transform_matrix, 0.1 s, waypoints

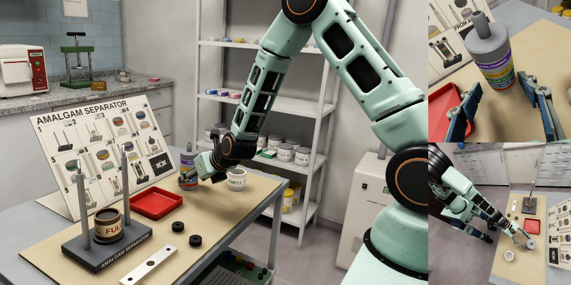R 622 -117 58, 73 -26 -63, -34 -94 0, 71. Base. Camera 25 579 502, 57 -75 -33, -79 -61 4
matrix: 0.599 -0.336 0.727 0.622 -0.212 -0.942 -0.261 -0.117 0.773 0.002 -0.635 0.058; gripper: 0.071
base: 0.000 0.000 0.000

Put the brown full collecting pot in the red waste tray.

matrix: 0.601 -0.343 0.722 0.611 -0.218 -0.939 -0.265 -0.102 0.769 0.002 -0.639 0.069; gripper: 0.068
